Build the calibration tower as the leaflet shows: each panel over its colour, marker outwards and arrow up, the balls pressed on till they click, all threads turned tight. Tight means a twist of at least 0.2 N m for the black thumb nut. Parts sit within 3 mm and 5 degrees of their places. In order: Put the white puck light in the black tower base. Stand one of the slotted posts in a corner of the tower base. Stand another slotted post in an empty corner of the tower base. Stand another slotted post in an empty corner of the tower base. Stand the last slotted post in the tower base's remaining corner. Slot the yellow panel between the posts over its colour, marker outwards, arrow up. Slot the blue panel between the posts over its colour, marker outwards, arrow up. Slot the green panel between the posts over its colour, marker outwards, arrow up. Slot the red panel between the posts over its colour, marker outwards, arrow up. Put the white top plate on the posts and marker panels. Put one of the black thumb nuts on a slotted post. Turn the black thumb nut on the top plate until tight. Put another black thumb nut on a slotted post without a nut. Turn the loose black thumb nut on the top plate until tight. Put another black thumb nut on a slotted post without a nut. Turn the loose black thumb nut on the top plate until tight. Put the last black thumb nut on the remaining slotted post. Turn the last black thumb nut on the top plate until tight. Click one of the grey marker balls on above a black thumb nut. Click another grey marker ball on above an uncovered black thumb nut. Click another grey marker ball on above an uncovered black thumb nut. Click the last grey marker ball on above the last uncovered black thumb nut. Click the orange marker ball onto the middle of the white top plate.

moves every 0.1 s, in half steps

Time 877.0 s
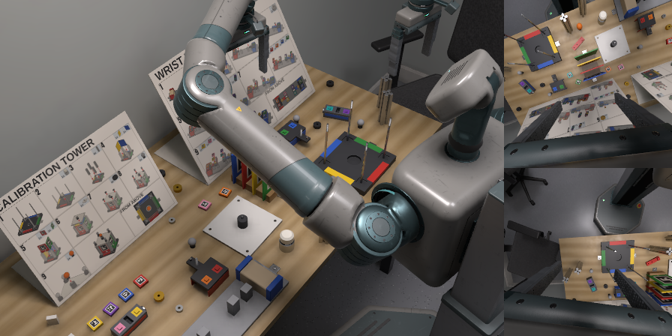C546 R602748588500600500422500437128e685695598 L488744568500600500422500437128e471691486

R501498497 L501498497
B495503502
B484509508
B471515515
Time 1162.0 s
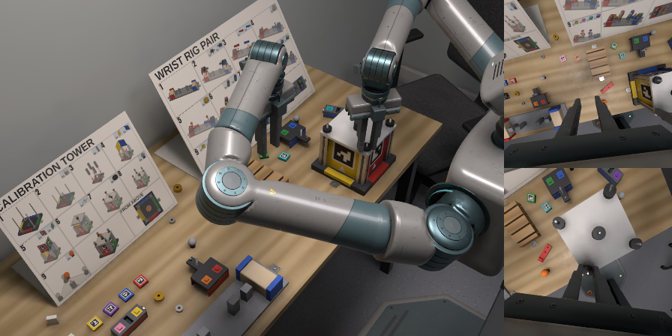C546 R570782541500600501598500521024e612700612 L504758517500600500571500570034e484708437

R503498497498644501500e509458484
R501498497498644501500
R501498497498644501500e510456483
R502498499500646500500
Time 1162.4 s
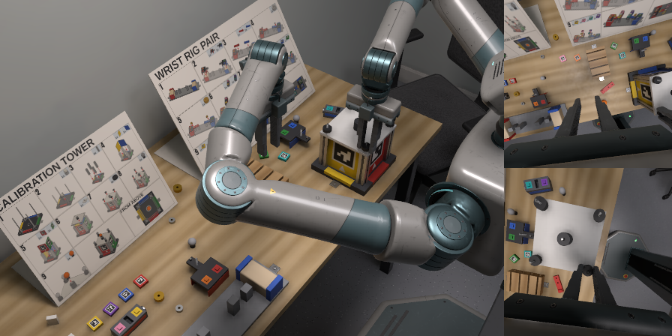C546 R570782541500600500574500433024e614693609 L504758517500600500571500570034e483708437

R502498499500646500500
R504498499500644500500e510454477
R504498499500644500500
R504498499500644500500e510450470
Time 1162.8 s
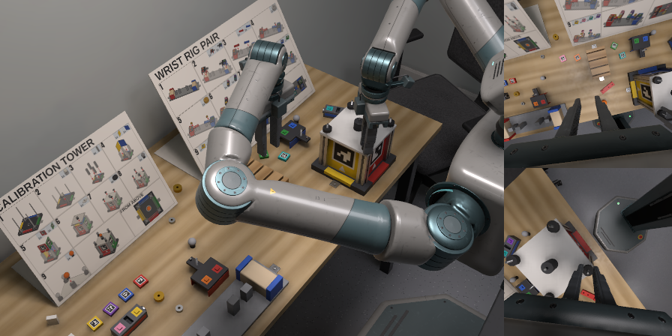C546 R570782541500600500499500400024e615685605 L504758517500600500571500570034e483708436

R504498499500646500500
R504498499500646500500e509448464
R504498499500644500500
R504498499500644500500e509444458
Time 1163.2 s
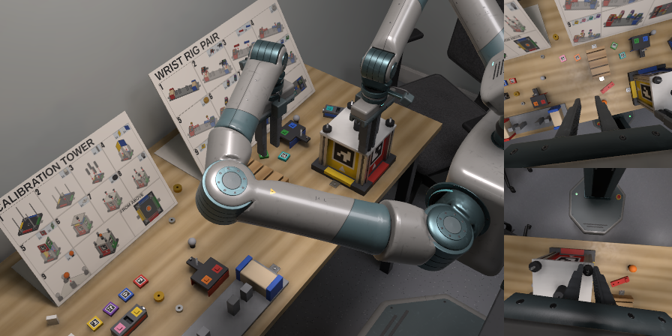C546 R570782541500600500424500435024e617676599 L504758517500600500571500570034e483708437

R503498497498644501500
R501498497500638500500
R501498497500598500500
R501498497500552500500
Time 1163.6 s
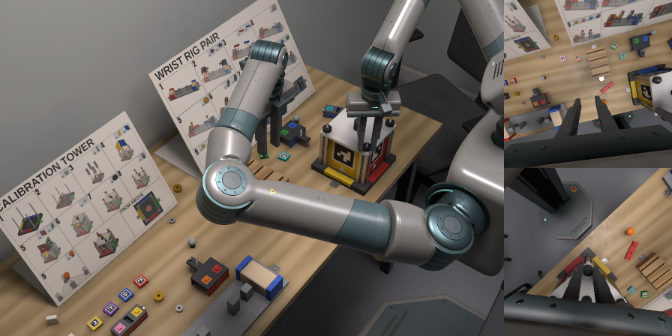C546 R570782541500600500400500506024e618667592 L504758517500600500571500570034e483708437

hold
hold
hold
R502498499500500500500
hold
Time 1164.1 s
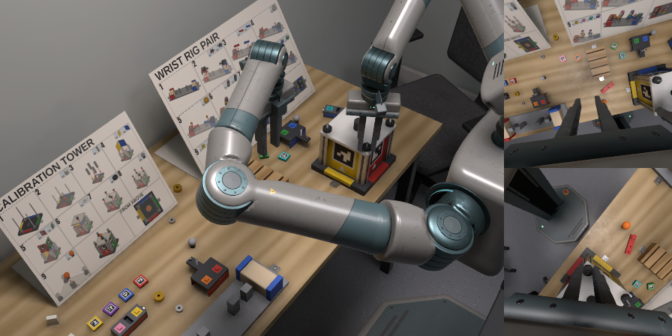C546 R570782541500600500401500515024e619666591 L504758517500600500571500570034e483708437

R501498497500474500511e497510510
R501498497500430500500
R502498499500388500500
R503498501500366500500e490558551
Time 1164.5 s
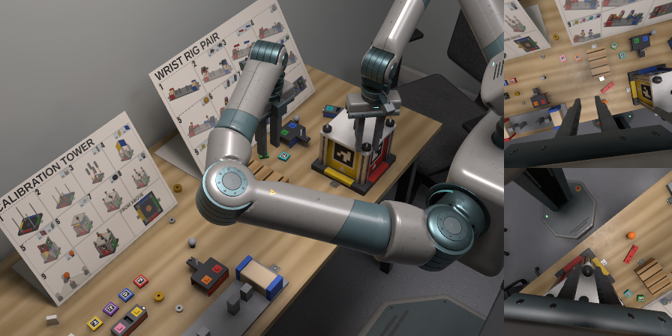C546 R570782540500600500401500483035e618670595 L504758517500600500571500570034e484708436

R503500501500358500500
R503498501500356500500
R504500499500356500500e490558539
R502498499500356500500
